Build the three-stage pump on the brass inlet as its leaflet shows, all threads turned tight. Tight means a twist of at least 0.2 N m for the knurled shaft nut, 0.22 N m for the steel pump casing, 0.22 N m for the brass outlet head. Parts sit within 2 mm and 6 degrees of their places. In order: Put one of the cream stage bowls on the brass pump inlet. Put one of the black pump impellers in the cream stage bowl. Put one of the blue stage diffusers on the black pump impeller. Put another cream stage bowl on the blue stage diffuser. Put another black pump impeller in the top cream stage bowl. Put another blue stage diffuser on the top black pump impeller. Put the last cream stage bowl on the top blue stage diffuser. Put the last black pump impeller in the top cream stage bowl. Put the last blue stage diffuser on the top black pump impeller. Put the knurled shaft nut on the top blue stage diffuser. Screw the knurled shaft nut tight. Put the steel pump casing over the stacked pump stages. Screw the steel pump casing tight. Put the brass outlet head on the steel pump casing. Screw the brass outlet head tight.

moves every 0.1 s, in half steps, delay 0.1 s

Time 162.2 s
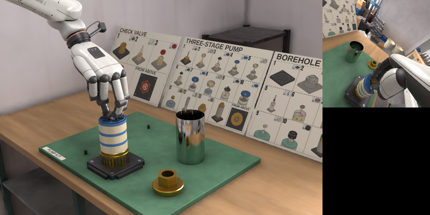C521 R462602509501600501567500426016t520548676i534585678m509586678r485561580l469559572e408507435

R503498499499584504500
R501498498499564502500
R501498498499538502500
hold
R499498497501502503500
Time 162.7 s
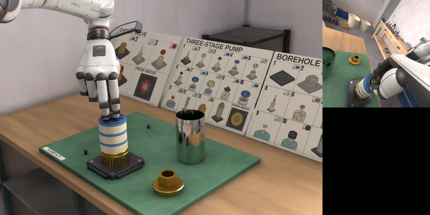C521 R463602509501600499506499400016t521548676i534585678m509586678r485561580l469559572e418518448

hold
hold
R501498498500498500500t503509497i498495498m500496498
R501498498500494500500t501503499i499498499m500498499
R499496497500482500500t500499500i501500500m500501500
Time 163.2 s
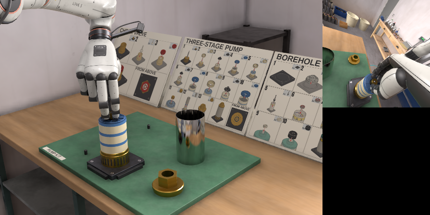C521 R463602509500600499506499400016t521548676i534585678m509586678r485561580l469559572e418518449

R499496497502464501500t500499500i501501500m500501500
R499498497502434501500t500498500i500501500m500502500
R500498496500408500500t500498500i499502500m500502500
R497496497501396498500t500496500i500504500m500504500
R497496497503396499500t500498500i500504500m500503500
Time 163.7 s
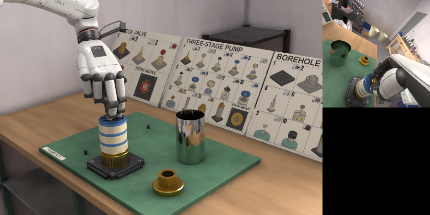C521 R462602509500600499552499415022t521545676i534587678m509589678r485561580l469559572e411511440

R498496495503396499500i500503500
R498496493503396499500r501500500l499500500
R498498493503402499500
R500498496503404499500i500499500
R500498496503414499500i501500500r500500501l500500501
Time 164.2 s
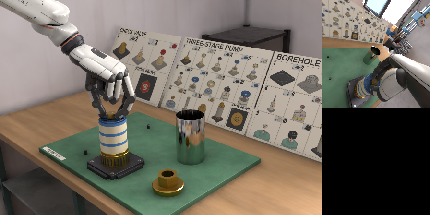C521 R462602509500600499600500496027t521543676i534591678m509592678r486561580l468559572e402499414

R500498494502428501500
R500498494504436501500r499500500l501500501
R501498496504444501500
R501498496504454501500i499500500
R503498497502462501500i499501500r500499501l501499500
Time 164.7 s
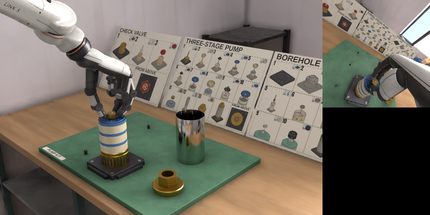C521 R461602509500600498579501561027t521543676i535591678m509592678r486561580l468559573e398497399

R504498495502466501500t500499500r500497504l501498505
R501498496502466501500r500498504l502497507
R501498496502464501500t500498501r500498510l501499505
R503498497502466501500l500500504
R503498497501466503500r500499506l500500502
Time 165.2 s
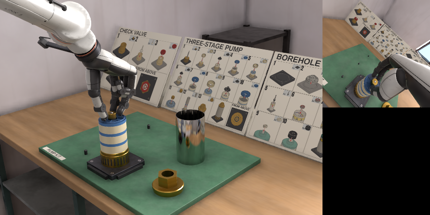C521 R462602509501600498553501585029t521542676i534592678m509592678r486558587l469556579e398497398

R501498498501464503500r500500503l501500502
R501500498501464503500l501500502
R501500498501466503500l501500502
R503498499501466503500
R501498498501460503500l501499502
